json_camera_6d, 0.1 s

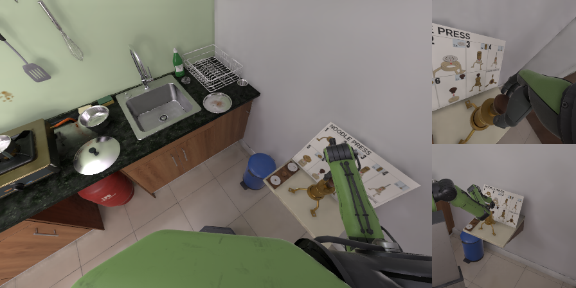R 508 160 686, -1 53 85, 93 31 -19, 54, tips 15 12 124, 24 81 125, 6 81 125, -10 40 66. Base. Camera 919, 0 -54 -84
{"arm": {"position": [0.508, 0.160, 0.686], "rotation": [0.367, -0.785, 0.498, 0.930, 0.313, -0.191], "gripper": 0.054, "thumb": [0.015, 0.012, 0.124], "index": [0.024, 0.081, 0.125], "middle": [0.006, 0.081, 0.125], "ring": [-0.010, 0.040, 0.066]}, "base": [0.000, 0.000, 0.000]}

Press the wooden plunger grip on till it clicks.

{"arm": {"position": [0.508, 0.160, 0.686], "rotation": [0.367, -0.786, 0.498, 0.930, 0.313, -0.193], "gripper": 0.049, "thumb": [0.015, 0.016, 0.124], "index": [0.024, 0.077, 0.125], "middle": [0.006, 0.077, 0.125], "ring": [-0.010, 0.040, 0.066]}, "base": [0.000, 0.000, 0.000]}
